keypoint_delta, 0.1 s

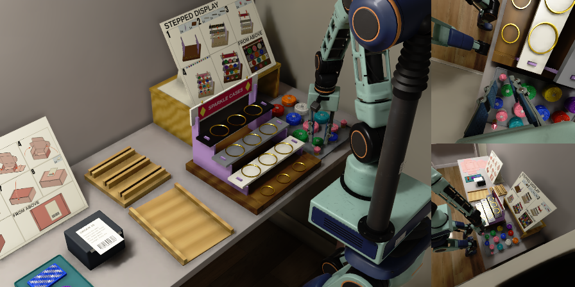R 327 1129 1513, 0 100 1, -98 0 21, 34. Base. Camera 1206, -1 61 79, 100 1 0

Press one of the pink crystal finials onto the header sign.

R500518498500500500500500500
